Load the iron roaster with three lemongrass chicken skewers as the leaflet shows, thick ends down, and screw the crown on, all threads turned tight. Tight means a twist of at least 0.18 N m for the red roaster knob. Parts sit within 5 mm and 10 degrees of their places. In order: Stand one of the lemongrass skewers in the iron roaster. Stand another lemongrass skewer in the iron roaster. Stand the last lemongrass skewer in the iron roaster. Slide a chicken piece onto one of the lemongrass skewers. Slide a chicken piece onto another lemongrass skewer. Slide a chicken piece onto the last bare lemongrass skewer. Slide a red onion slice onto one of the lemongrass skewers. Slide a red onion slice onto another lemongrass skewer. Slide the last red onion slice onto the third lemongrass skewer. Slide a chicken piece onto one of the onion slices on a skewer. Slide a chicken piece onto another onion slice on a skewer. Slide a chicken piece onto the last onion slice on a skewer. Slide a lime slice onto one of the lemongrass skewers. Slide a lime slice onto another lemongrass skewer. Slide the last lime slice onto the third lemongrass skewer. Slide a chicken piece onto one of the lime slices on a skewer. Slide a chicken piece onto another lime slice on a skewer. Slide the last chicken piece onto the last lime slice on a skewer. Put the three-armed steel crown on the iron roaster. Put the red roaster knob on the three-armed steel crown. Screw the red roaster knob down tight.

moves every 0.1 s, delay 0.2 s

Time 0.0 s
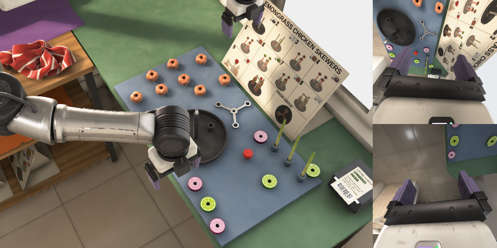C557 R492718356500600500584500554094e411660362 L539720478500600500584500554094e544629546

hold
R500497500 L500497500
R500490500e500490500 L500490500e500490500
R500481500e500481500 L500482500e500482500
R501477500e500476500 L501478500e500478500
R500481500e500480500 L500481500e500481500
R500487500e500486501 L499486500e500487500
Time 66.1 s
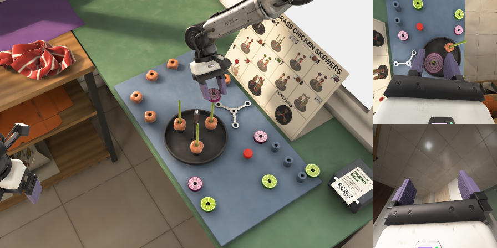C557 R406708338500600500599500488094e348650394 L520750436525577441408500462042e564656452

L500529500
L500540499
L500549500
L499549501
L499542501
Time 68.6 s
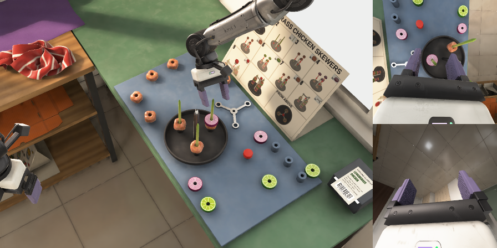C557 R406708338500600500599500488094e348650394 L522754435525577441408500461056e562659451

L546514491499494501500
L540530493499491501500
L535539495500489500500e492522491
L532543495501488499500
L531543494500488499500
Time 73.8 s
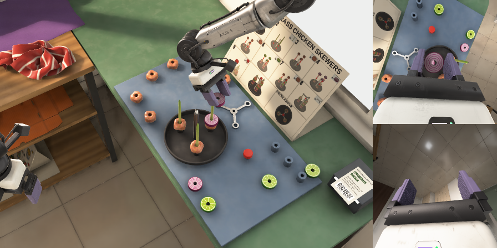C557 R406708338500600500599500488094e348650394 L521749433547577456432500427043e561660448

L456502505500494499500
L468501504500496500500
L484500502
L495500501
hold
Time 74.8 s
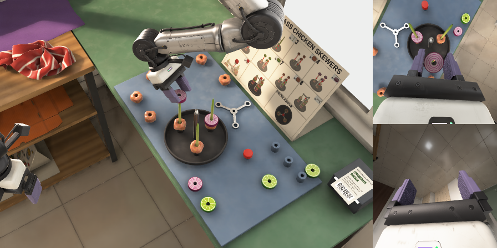C557 R406708338500600500599500488094e348650394 L495750435551577461440500420043e546683442

L499529500e490511498
L500540500e487515500
L500549501
L499549501
L499542500
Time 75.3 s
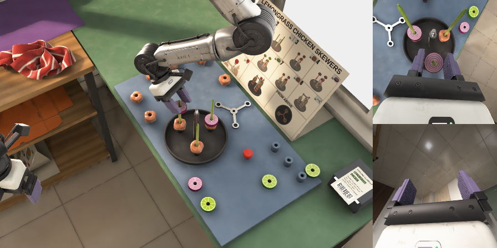C557 R406708338500600500599500488094e348650394 L496769435552576461440500420043e540690443

L500529500
L500518500
L500508500
hold
hold
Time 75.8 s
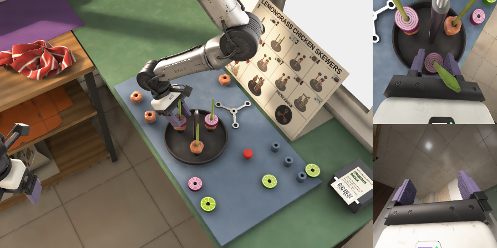C557 R406708338500600500599500488094e348650394 L495783435552576461440500420043e534696444

L501500500500500500513
hold
L500500500
hold
hold
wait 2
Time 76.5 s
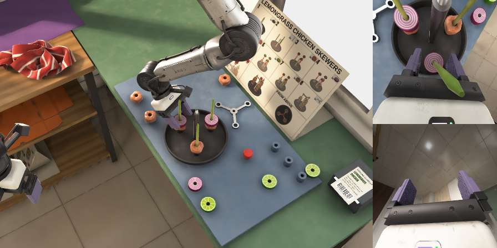C557 R406708338500600500599500488094e348650394 L495783435551576461440500420056e534696444

hold
L500484500
L500467500500500500503
L501453499e519480494
L501447499e520478493
L501445495500498500500e519477493
L503448489500496500500
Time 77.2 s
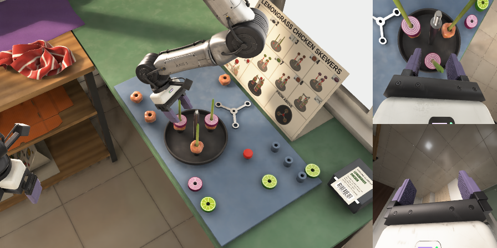C557 R406708338500600500599500488094e348650394 L495772436551577461440500420059e539691443

L507459474500491500500
L511472460500486499500
L513484451499483499500
L513493449499482500500
L512505453500481500500
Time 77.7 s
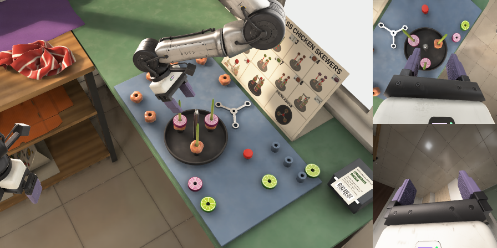C557 R406708338500600500599500488094e348650394 L498749426555577468450500414059e547680439

L511515458500481500500
L508528465500481500500
L507538470500481500500
L506546475500482500500
L506549477499482500500e472522490
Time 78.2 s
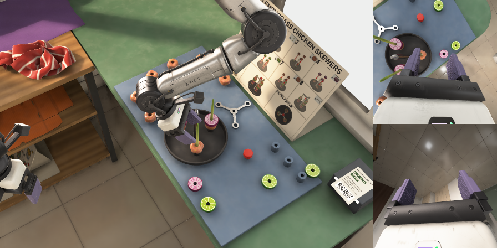C557 R406708338500600500599500488094e348650394 L505755402564576490485500401059e541682431

L505549479499483500500
L504546479499484501500
L503538483500487501500
L503527488500490500500
L502514494
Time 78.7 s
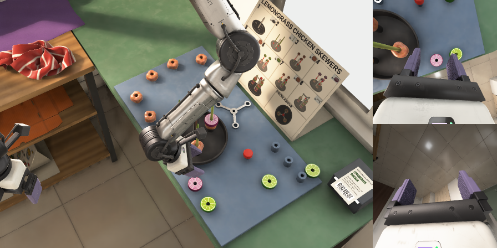C557 R406708338500600500599500488094e348650394 L508778391564576509513500401059e528691427

hold
hold
L500500500
hold
hold
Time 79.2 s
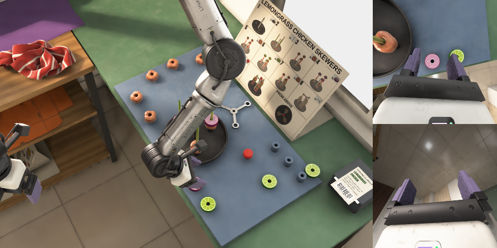C557 R406708338500600500599500488094e348650394 L509785388563576514522500402059e522695425

hold
L500511499
L500522499
L499526500
L499522500
L500517500
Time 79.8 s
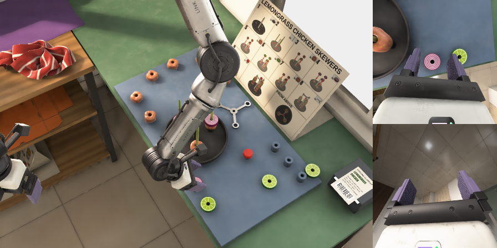C557 R406708338500600500599500488094e348650394 L509792388563576514522500402059e516698425

L499512500
L500507501
hold
hold
hold
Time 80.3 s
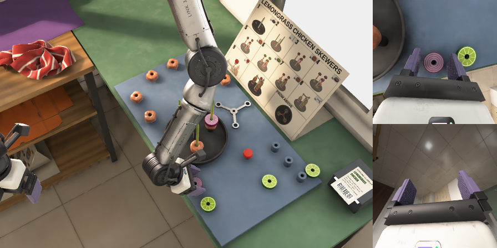C557 R406708338500600500599500488094e348650394 L509798388563576514522500402059e511701425

L500500500500500501481
hold
hold
hold
hold
hold
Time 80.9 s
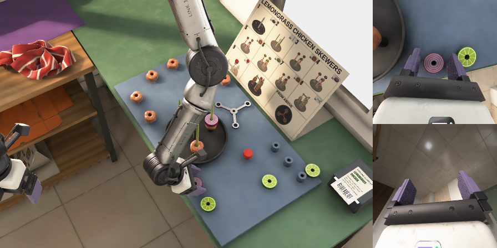C557 R406708338500600500599500488094e348650394 L509798388562577514522500402054e511701425

hold
hold
hold
L500499500500500500495
hold
L500500500
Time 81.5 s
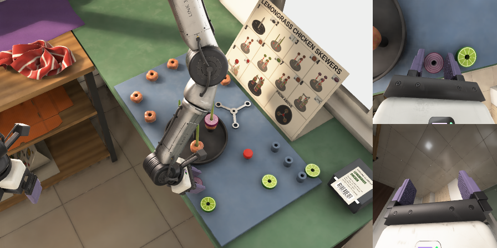C557 R406708338500600500599500488094e348650394 L509798388562577514522500402043e511701425

hold
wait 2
L500486502500493500500
L500472505500486500500
L501463508500482499500
L501462513500481499500
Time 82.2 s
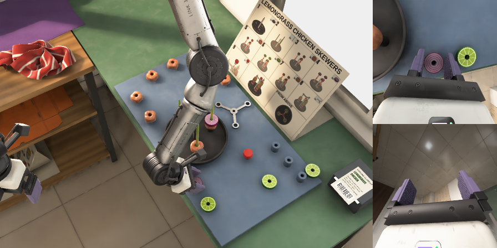C557 R406708338500600500599500488094e348650394 L508794388561577518528500404043e516699426

L500462516501480500500
L501462517501480500500e527485506
L500462516501480500500
L500462517500480500500
L500462517500480500500
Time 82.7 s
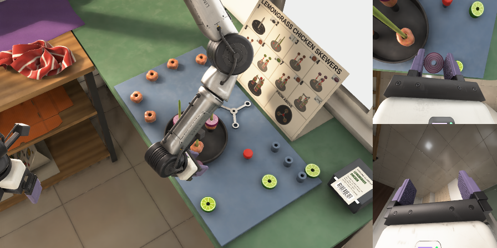C557 R406708338500600500599500488094e348650394 L509775395552577537558500419043e530692429

L500462517501480500500
L500464518501480500500e523481506
L500468520501480500500e524478506
L501475524501480500500
L500483528501481500500
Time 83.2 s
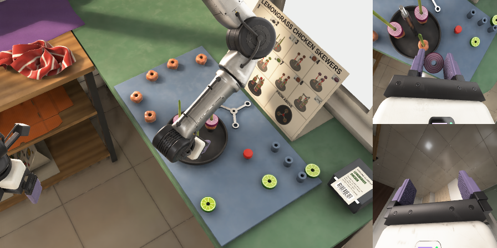C557 R406708338500600500599500488094e348650394 L508756404536577553582500443043e542683434

L500491530500483500500
L501496526500486500500
L501499515500492500500
L500500505501497500500
hold
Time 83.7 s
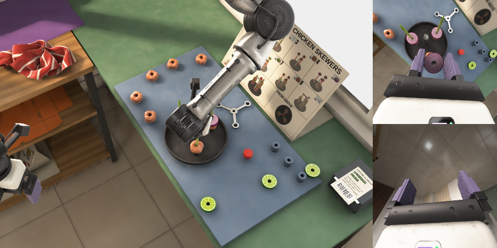C557 R406708338500600500599500488094e348650394 L508749418519577561595500470043e550678443

hold
hold
L499509500
L499518500
L499526501
